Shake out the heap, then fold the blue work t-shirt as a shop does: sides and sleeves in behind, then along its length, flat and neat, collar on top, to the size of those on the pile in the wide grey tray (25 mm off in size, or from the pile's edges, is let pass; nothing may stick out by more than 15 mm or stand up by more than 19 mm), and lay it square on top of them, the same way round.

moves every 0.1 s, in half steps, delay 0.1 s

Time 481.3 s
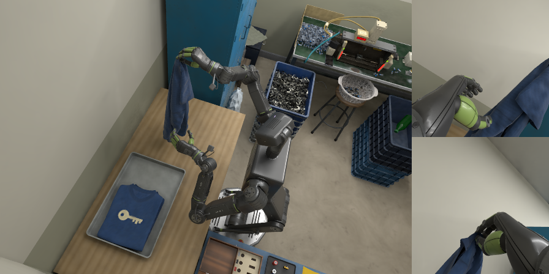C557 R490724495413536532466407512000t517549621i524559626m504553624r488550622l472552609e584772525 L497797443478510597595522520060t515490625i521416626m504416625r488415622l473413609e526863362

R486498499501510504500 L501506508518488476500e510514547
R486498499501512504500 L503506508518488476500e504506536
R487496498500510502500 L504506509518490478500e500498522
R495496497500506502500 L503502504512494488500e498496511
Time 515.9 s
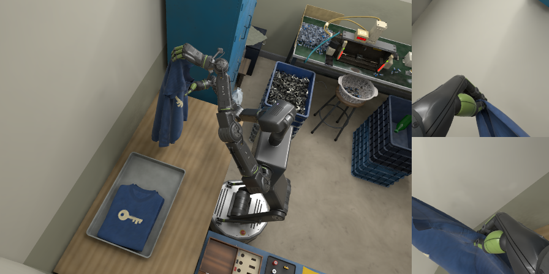C557 R497813525457500410410500543000t516540626i523551626m503547625r488547621l472549609e590869541 L486724506422557524554582483000t513457624i522450626m503449625r488453622l472452609e555759429

B500446500
B500449500
B500455500
B500461500
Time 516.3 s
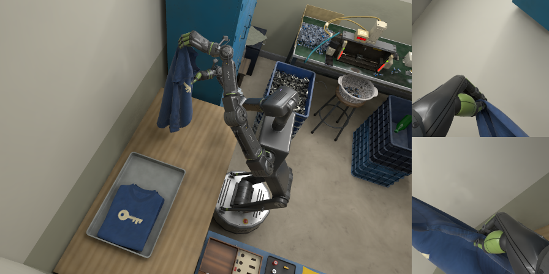C557 R504813548457500410410500543000t516540626i523552626m503547625r488547621l472549609e596869562 L493724528421557524554582483000t513457624i522450626m503449625r488453622l472452609e561759450

B500469500
B500479500
B500489500
hold
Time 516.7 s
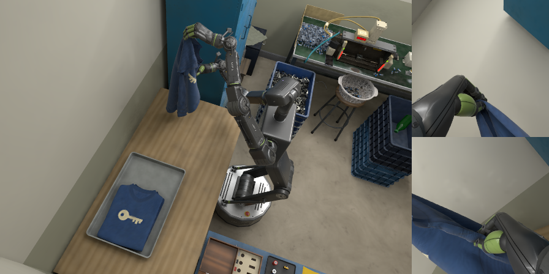C557 R507813559457500410410500543000t516540626i523552626m503547625r488547621l472549609e599869571 L496724539421557524554582483000t513457624i522450626m503449625r488453622l472452609e564759459

hold
hold
hold
hold
